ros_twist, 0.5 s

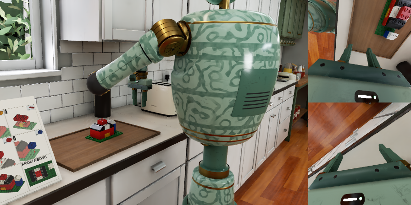R 436 -366 985, 0 0 -100, 0 100 0, 110. L 350 177 1080, 1 0 -100, 90 44 1, 43. Base. Camera -778 763 1374, 84 -50 -22, -50 -86 4

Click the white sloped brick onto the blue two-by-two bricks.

right_twist: {linear: {x: 0.000, y: 0.000, z: 0.000}, angular: {x: 0.00, y: 0.00, z: 0.00}}
right_gripper: {position: 0.110}
left_twist: {linear: {x: -0.003, y: -0.003, z: 0.001}, angular: {x: 0.01, y: 0.01, z: 0.00}}
left_gripper: {position: 0.043}
cmd_vel: {linear: {x: 0.000, y: 0.000}, angular: {z: 0.000}}
